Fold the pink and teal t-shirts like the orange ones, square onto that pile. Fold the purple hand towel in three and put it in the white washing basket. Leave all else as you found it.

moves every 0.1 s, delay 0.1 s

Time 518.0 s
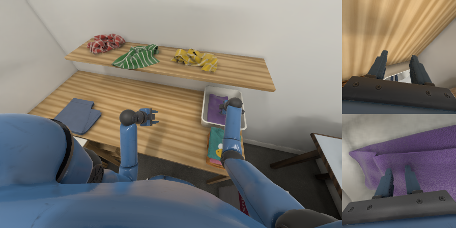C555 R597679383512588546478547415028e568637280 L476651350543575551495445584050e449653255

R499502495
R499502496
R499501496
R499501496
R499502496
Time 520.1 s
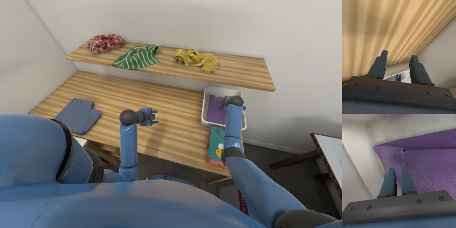C555 R601672395516578560480562424016e570633284 L476651350543575551495445584050e449653255

R505499519502500500500
R505500518502500500500
R506500518502500499500
R505501517
R502500510501500500500
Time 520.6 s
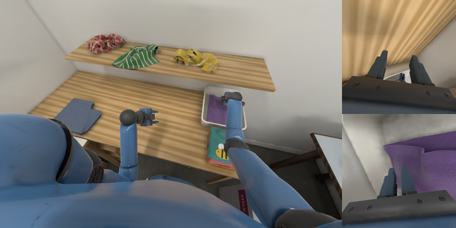C555 R604672405516576563481565426016e572627291 L476651350543575551495445584050e449653255

R500499503
hold
hold
R506501499500500497500
R513503499499500493500
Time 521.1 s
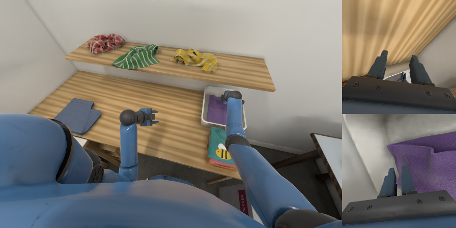C555 R605672407517575563481566427016e572625293 L476651350543575551495445584050e449653255

R516504498499500492500
R514503498500500492500
R509505500500500495500
R504506502
R503507503501500499500
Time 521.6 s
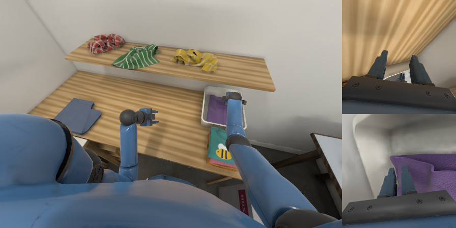C555 R611674407525574563489567426016e573624294 L476651350543575551495445584050e449653255

R503507504
R502504505501500500500
R502500505
R502500505
R502499506
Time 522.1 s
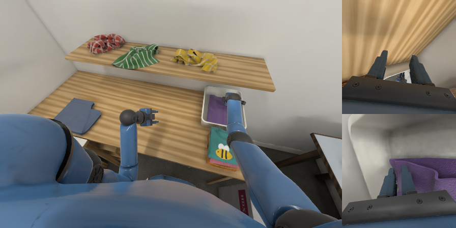C555 R612677409526573564489568427016e574621296 L476651350543575551495445584050e449653255

R502500506
R502499505
R501495503
R499491500501500501500
R498489499502500501500
